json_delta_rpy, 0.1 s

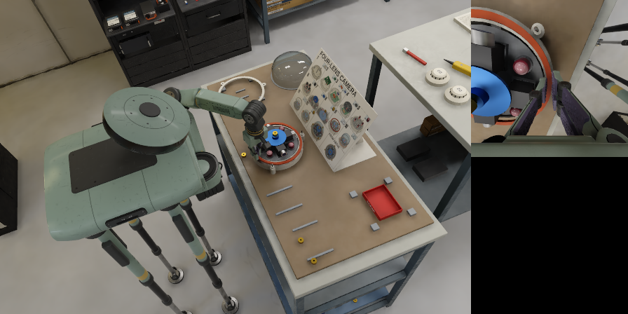R 458 91 77, -5 4 -100, -96 -27 4, 8. Base. Camera 236 -816 1312, 9 60 -80, 93 -33 -14

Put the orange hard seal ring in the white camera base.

{"arm": {"position": {"x": 0.1, "y": -0.3, "z": -2.3}, "grip": 0.00}}
